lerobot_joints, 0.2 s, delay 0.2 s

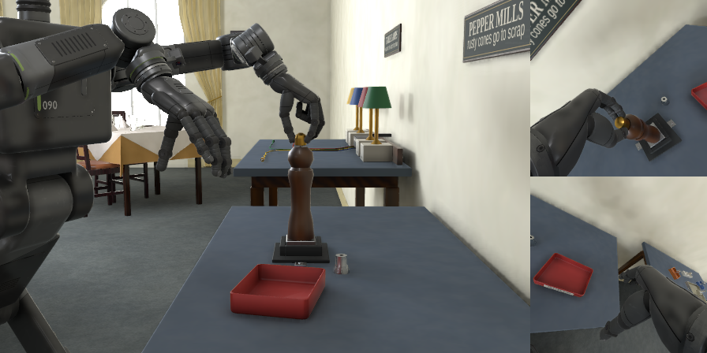R joints 76 39 -67 120 -131 97 -110, 464 -121 244, 0 0 -100, 100 0 0, 96, tips 15 -12 123, 21 106 124, 4 106 125, -13 107 122, -28 104 102. L joints 111 64 -104 121 62 -79 79, 463 286 259, 0 0 -100, -95 -31 0, 17, tips 15 -30 124, 24 -62 125, 6 -62 125, -10 -42 56, -22 -41 51. Torso joints 296. Base. Camera 975 -861 355, -46 88 -14, 89 46 -1
{"right_j1.pos": 76.2, "right_j2.pos": 39.0, "right_j3.pos": -66.6, "right_j4.pos": 120.1, "right_j5.pos": -130.8, "right_j6.pos": 96.9, "right_j7.pos": -110.1, "right_grip.pos": 100, "right_thumb_x.pos": 14.9, "right_thumb_y.pos": -12.0, "right_thumb_z.pos": 123.1, "right_index_x.pos": 21.1, "right_index_y.pos": 105.7, "right_index_z.pos": 124.2, "right_middle_x.pos": 3.9, "right_middle_y.pos": 106.3, "right_middle_z.pos": 125.3, "right_ring_x.pos": -12.5, "right_ring_y.pos": 106.7, "right_ring_z.pos": 121.6, "right_little_x.pos": -28.2, "right_little_y.pos": 104.4, "right_little_z.pos": 102.2, "left_j1.pos": 110.6, "left_j2.pos": 63.8, "left_j3.pos": -103.9, "left_j4.pos": 121.5, "left_j5.pos": 62.3, "left_j6.pos": -79.3, "left_j7.pos": 78.8, "left_grip.pos": 17, "left_thumb_x.pos": 15.0, "left_thumb_y.pos": -30.1, "left_thumb_z.pos": 124.4, "left_index_x.pos": 23.7, "left_index_y.pos": -61.9, "left_index_z.pos": 125.4, "left_middle_x.pos": 6.3, "left_middle_y.pos": -61.7, "left_middle_z.pos": 124.8, "left_ring_x.pos": -10.1, "left_ring_y.pos": -41.8, "left_ring_z.pos": 56.5, "left_little_x.pos": -21.7, "left_little_y.pos": -41.4, "left_little_z.pos": 51.2, "t1.pos": 296.2, "forward.pos": 0.0, "left.pos": 0.0, "turn_left.pos": 0.0}

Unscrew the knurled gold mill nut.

{"right_j1.pos": 76.0, "right_j2.pos": 39.1, "right_j3.pos": -66.7, "right_j4.pos": 120.1, "right_j5.pos": -131.0, "right_j6.pos": 96.7, "right_j7.pos": -110.1, "right_grip.pos": 100, "right_thumb_x.pos": 14.9, "right_thumb_y.pos": -12.0, "right_thumb_z.pos": 123.1, "right_index_x.pos": 21.1, "right_index_y.pos": 105.6, "right_index_z.pos": 124.3, "right_middle_x.pos": 3.9, "right_middle_y.pos": 106.3, "right_middle_z.pos": 125.3, "right_ring_x.pos": -12.6, "right_ring_y.pos": 106.7, "right_ring_z.pos": 121.6, "right_little_x.pos": -28.2, "right_little_y.pos": 104.3, "right_little_z.pos": 102.2, "left_j1.pos": 111.6, "left_j2.pos": 45.1, "left_j3.pos": -108.0, "left_j4.pos": 108.6, "left_j5.pos": 74.6, "left_j6.pos": -107.6, "left_j7.pos": 131.4, "left_grip.pos": 2, "left_thumb_x.pos": 16.4, "left_thumb_y.pos": -47.3, "left_thumb_z.pos": 119.4, "left_index_x.pos": 22.1, "left_index_y.pos": -53.4, "left_index_z.pos": 122.7, "left_middle_x.pos": 6.0, "left_middle_y.pos": -54.0, "left_middle_z.pos": 121.3, "left_ring_x.pos": -10.1, "left_ring_y.pos": -43.2, "left_ring_z.pos": 55.8, "left_little_x.pos": -21.6, "left_little_y.pos": -42.0, "left_little_z.pos": 51.3, "t1.pos": 297.6, "forward.pos": 0.0, "left.pos": 0.1, "turn_left.pos": 0.0}
